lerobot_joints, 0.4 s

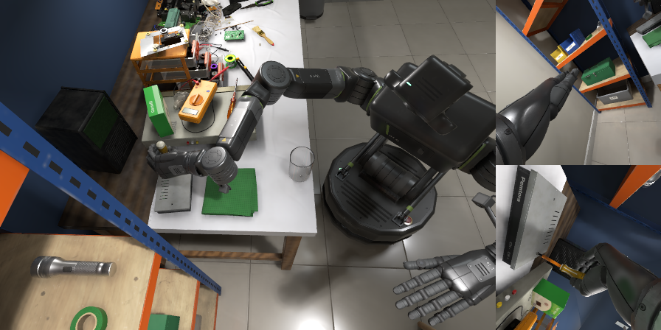R joints 142 28 -114 58 42 -89 5, 766 -438 885, -19 -93 -31, 98 -17 -11, 14, tips 16 31 124, 20 59 125, 4 60 124, -12 59 121, -27 58 110. L joints 138 74 -75 128 78 -64 42, 558 227 879, 39 -14 -91, -85 31 -42, 30, tips 56 -104 75, 27 -144 97, 5 -154 101, -18 -145 98, -39 -121 88. Torso joints 22. Camera 847 72 1530, -30 -42 -86, -74 67 -7
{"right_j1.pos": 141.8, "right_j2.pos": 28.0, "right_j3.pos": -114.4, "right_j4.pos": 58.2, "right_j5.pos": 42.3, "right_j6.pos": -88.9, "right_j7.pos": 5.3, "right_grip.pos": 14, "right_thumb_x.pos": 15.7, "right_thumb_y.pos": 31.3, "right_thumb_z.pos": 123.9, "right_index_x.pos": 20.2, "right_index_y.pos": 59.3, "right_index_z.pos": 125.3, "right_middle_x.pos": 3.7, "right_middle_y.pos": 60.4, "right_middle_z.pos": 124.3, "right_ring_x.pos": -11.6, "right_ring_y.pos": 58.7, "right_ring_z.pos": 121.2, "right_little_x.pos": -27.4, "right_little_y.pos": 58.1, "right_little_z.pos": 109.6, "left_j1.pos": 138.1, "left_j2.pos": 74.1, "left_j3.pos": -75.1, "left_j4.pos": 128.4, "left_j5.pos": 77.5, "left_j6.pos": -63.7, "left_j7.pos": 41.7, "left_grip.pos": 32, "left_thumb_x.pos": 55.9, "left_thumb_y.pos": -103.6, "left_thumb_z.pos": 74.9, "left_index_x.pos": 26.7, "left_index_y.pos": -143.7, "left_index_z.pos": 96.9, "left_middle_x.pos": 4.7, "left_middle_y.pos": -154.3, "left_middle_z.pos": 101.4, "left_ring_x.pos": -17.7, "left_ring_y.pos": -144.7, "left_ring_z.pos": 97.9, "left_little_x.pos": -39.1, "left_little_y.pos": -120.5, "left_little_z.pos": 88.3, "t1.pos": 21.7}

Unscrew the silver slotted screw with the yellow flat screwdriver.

{"right_j1.pos": 146.7, "right_j2.pos": 46.1, "right_j3.pos": -112.1, "right_j4.pos": 83.8, "right_j5.pos": 38.9, "right_j6.pos": -72.3, "right_j7.pos": -1.6, "right_grip.pos": 0, "right_thumb_x.pos": 21.3, "right_thumb_y.pos": 74.6, "right_thumb_z.pos": 100.1, "right_index_x.pos": 19.4, "right_index_y.pos": 31.3, "right_index_z.pos": 110.9, "right_middle_x.pos": 4.1, "right_middle_y.pos": 50.9, "right_middle_z.pos": 120.2, "right_ring_x.pos": -11.1, "right_ring_y.pos": 53.4, "right_ring_z.pos": 119.1, "right_little_x.pos": -27.3, "right_little_y.pos": 58.0, "right_little_z.pos": 109.6, "left_j1.pos": 138.2, "left_j2.pos": 73.9, "left_j3.pos": -75.0, "left_j4.pos": 128.3, "left_j5.pos": 77.5, "left_j6.pos": -63.9, "left_j7.pos": 41.7, "left_grip.pos": 32, "left_thumb_x.pos": 55.5, "left_thumb_y.pos": -103.5, "left_thumb_z.pos": 74.2, "left_index_x.pos": 26.9, "left_index_y.pos": -143.6, "left_index_z.pos": 96.7, "left_middle_x.pos": 4.7, "left_middle_y.pos": -155.4, "left_middle_z.pos": 100.5, "left_ring_x.pos": -17.7, "left_ring_y.pos": -144.6, "left_ring_z.pos": 98.0, "left_little_x.pos": -39.6, "left_little_y.pos": -122.8, "left_little_z.pos": 85.2, "t1.pos": 21.2}
